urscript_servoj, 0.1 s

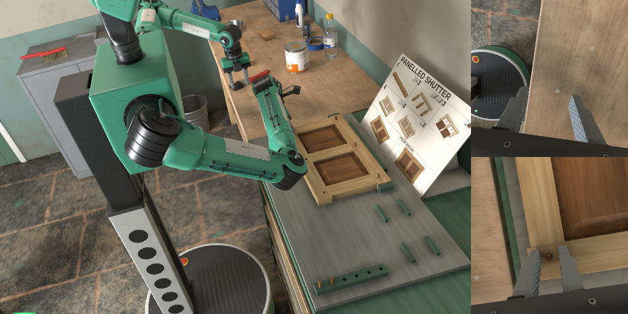R joints 52 -3 -79 91 31 -99 82, 503 152 943, 34 0 -94, 0 -100 1, 22. L joints 86 90 -102 131 -101 78 -47, 376 423 1028, 1 0 -100, 100 1 1, 50. Torso joints 765. Base. Camera 216 -1058 1870, 4 77 -64, 97 -19 -18
servoj([0.9074, -0.0441, -1.3769, 1.5892, 0.5413, -1.7270, 1.4343]) # right
rq_move(203) # right
servoj([1.4944, 1.5628, -1.7772, 2.2874, -1.7679, 1.3557, -0.8185]) # left
rq_move(140) # left
set_torso([0.765])
set_base([0.000, 0.000, 0.0000])

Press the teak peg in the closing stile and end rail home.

servoj([0.9083, -0.0463, -1.3771, 1.5873, 0.5428, -1.7301, 1.4334]) # right
set_base([0.000, 0.000, 0.0001])
